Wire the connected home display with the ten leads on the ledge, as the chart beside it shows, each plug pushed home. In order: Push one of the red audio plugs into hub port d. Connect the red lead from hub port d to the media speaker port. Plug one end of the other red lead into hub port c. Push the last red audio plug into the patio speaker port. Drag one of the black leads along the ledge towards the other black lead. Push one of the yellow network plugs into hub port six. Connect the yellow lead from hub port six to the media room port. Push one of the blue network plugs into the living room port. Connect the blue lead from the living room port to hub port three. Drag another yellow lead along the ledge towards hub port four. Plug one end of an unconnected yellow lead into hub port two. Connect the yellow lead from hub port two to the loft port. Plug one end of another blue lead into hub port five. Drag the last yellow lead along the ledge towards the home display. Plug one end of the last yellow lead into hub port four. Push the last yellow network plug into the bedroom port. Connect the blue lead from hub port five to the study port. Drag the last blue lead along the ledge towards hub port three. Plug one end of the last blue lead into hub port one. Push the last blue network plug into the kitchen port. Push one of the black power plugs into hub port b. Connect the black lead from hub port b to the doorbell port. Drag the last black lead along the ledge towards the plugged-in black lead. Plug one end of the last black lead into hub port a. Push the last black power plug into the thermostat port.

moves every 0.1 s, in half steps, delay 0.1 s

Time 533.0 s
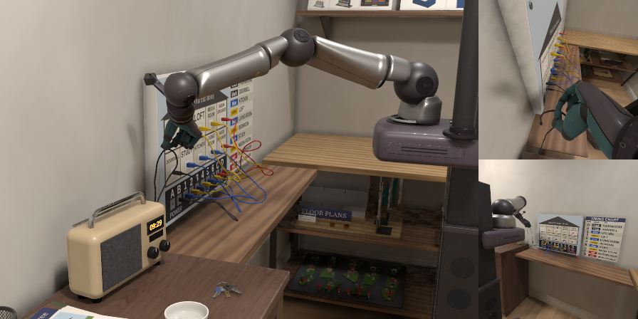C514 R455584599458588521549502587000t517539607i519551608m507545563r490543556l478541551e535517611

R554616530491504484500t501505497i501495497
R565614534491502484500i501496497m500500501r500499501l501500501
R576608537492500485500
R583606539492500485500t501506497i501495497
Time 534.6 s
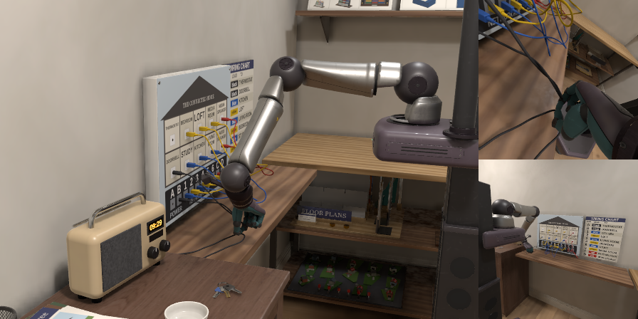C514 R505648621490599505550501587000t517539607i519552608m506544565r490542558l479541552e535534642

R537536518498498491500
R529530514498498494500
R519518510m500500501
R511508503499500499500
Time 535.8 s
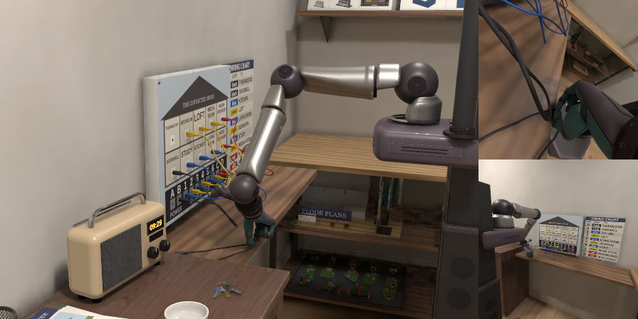C514 R512656624495600503549500587000t517539607i519552608m506544566r490542559l478541553e535538644

R504498504
hold
hold
hold
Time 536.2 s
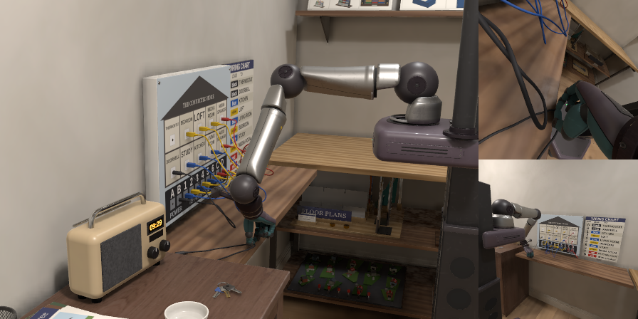C514 R512656625495600503549500587000t517539607i519552608m506544566r490542559l478541553e536538645

hold
hold
R505502503
R508506503499500499500
R508506503
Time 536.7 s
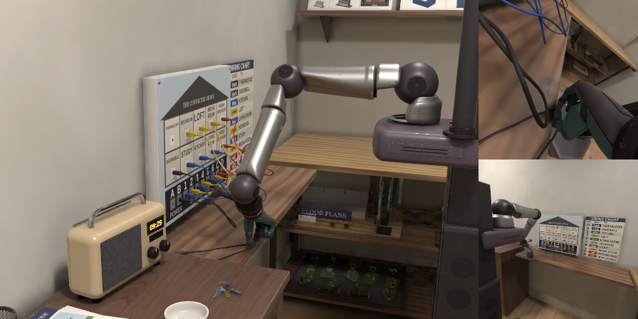C514 R513656625495600503549500587000t517539607i519552608m506544566r490542559l478541553e536538645

R505504503
hold
hold
hold
Ri501496498
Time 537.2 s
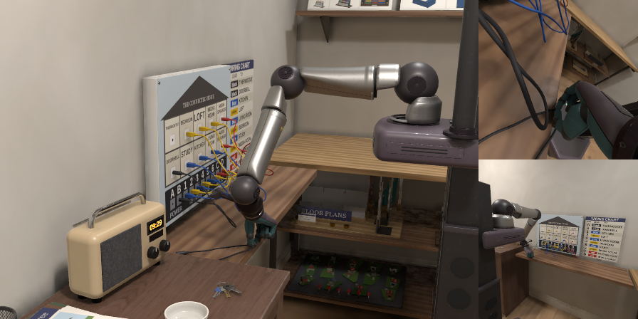C514 R513657625496600503549500587000t518539607i519552608m506544566r490542559l478541553e536539645

Rt500501499i500500499m500500502r500500502l500500501
Rt500494500i499509500m500499505l501498503
Rt500489501i498514500m500500505r500498507l501498506
Rt500489499i498513500m500501504
Rt500493499m500500502
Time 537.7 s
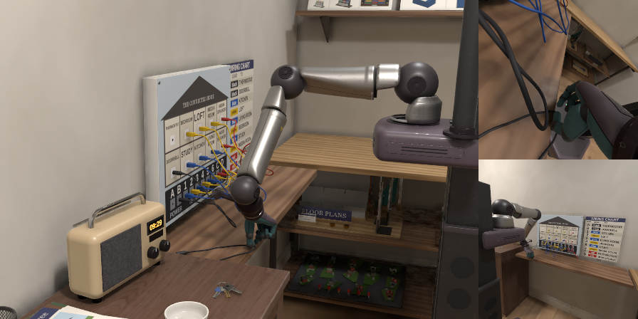C514 R513657625496600503549500587010t518529607i518564608m506544571r490540565l479539558e536539645

Rt500498499m500500502
Rl500500501
Rt499494500i499506500m500500502
R496496498t498485506i498517508
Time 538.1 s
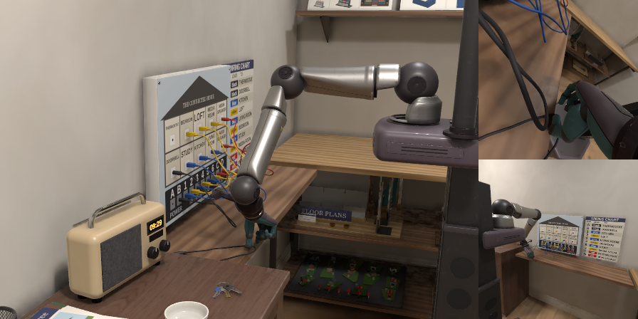C514 R513657625496600503549500587018t517524607i517570608m506544574r490540566l479539560e536539645

R492494497t496482512i498516511
R486492494t497487510
R484492491t499488508i500505504
R482492489t499486504
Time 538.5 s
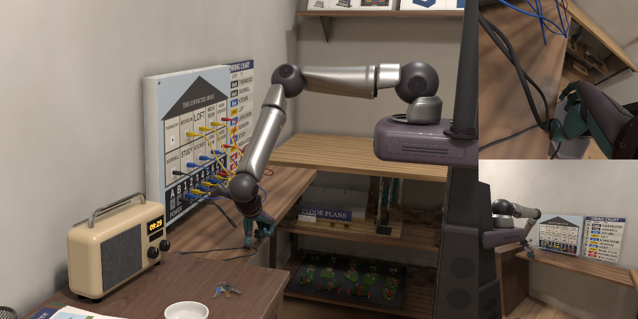C514 R511655625495600502549500587032t513517616i515584619m506544574r490540566l479539560e536538645

R482488489t500485503
R484480491t500487502
R482472492
R486462494t502502500
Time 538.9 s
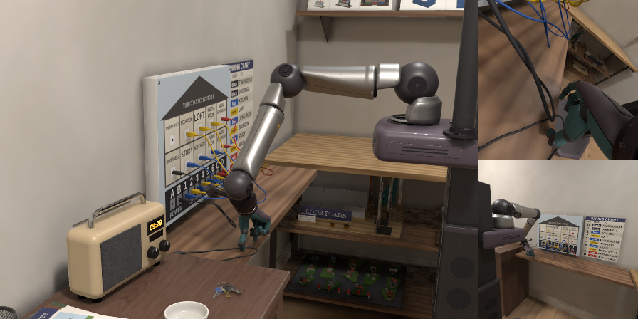C514 R508652623496600502549500587049t513501619i515586619m506544574r490540566l479539560e535536644

R488456495t502505499
R488448495t502505499
R486446494
R488450495
